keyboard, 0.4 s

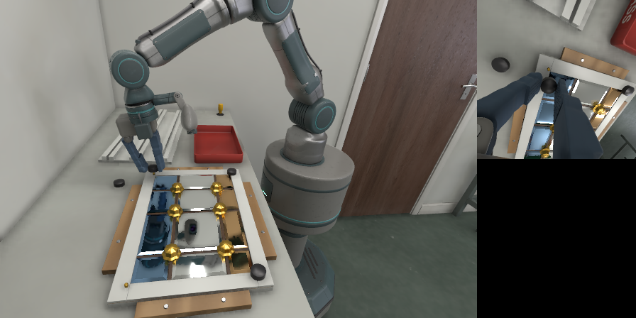R -188 347 572, 17 99 4, 97 -17 18, 26. Base. Camera 405, 4 48 88, 100 -8 0

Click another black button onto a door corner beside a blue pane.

> w2 x4
